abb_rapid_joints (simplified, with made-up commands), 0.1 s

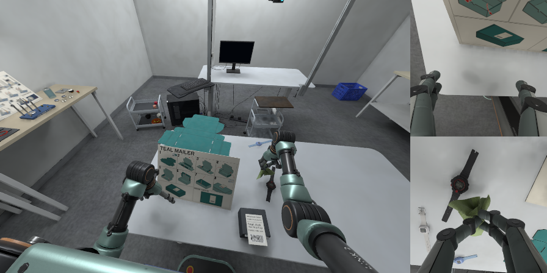R joints 38 3 63 4 -98 -105, 615 -254 132, 3 3 -100, -24 97 2, 0, tips 0 -3 146, 12 7 145, -12 7 148. L joints -8 13 124 14 -115 98, 352 275 134, 0 0 -100, 0 -100 0, 126, tips 0 75 145, 12 -74 147, -12 -74 147. Torso joints 776. Base. Head 9 44. Camera 135 13 792, 71 11 -70, 16 -99 0
T_ROB_R: MoveAbsJ [37.7,2.6,62.5,3.6,-98.5,-104.6], v10, fine, tool0;
T_ROB_R: g_MoveTo 0.0;
T_ROB_R: Set_thumb [0.0,-2.8,145.8];
T_ROB_R: Set_index [11.5,7.2,144.9];
T_ROB_R: Set_middle [-11.5,7.1,147.6];
T_ROB_L: MoveAbsJ [-8.4,13.0,124.2,14.2,-114.9,98.0], v10, fine, tool0;
T_ROB_L: g_MoveTo 126.1;
T_ROB_L: Set_thumb [0.0,75.1,145.4];
T_ROB_L: Set_index [11.5,-74.1,146.5];
T_ROB_L: Set_middle [-11.5,-74.1,146.5];
Set_torso [776.5];
Set_base [0.0,0.0,0.0];
Set_head [9.1,44.2];

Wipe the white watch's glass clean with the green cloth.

T_ROB_R: MoveAbsJ [43.8,3.3,52.4,3.0,-95.7,-96.1], v500, fine, tool0;
T_ROB_R: Set_thumb [0.0,30.8,120.4];
T_ROB_R: Set_index [11.5,-15.7,132.6];
T_ROB_R: Set_middle [-11.5,-22.1,130.0];
